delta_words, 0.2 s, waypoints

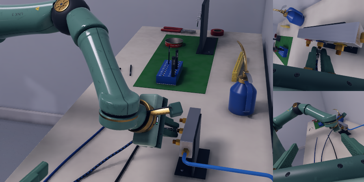R -193 329 464, 36 7 93, 92 11 -37, 110. L 82 479 789, 57 58 58, -17 77 -61, 12. Camera 568, 0 43 90, 100 1 0

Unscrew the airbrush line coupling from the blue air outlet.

R right 1 tipaway 0 L down 2 away 2 tipnear 16 tipleft 4 close 12
